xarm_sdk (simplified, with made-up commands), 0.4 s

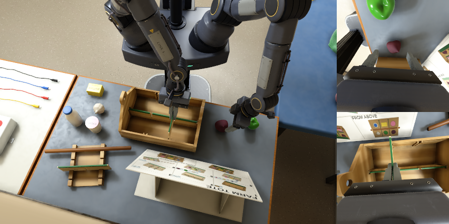R 418 3 933, 34 -6 -94, -18 -98 0, 3. L 405 235 883, -8 -33 -94, 97 -23 -1, 81. Base. Camera 860 35 1892, -43 -5 -90, -5 100 -3
right.set_servo_cartesian([418.3, 2.7, 933.1, 179.9, -20.3, -10.2])
right.set_gripper_position(24)
left.set_servo_cartesian([405.4, 235.1, 883.5, -179.7, 20.0, 76.9])
left.set_gripper_position(626)
base.move(0.0, 0.0, 0.0)

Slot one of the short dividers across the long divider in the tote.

right.set_servo_cartesian([418.5, 3.7, 924.7, 179.9, -20.3, -10.2])
right.set_gripper_position(1)
left.set_servo_cartesian([405.3, 235.0, 883.5, -179.7, 20.0, 76.9])
base.move(-0.3, 0.0, 0.0)
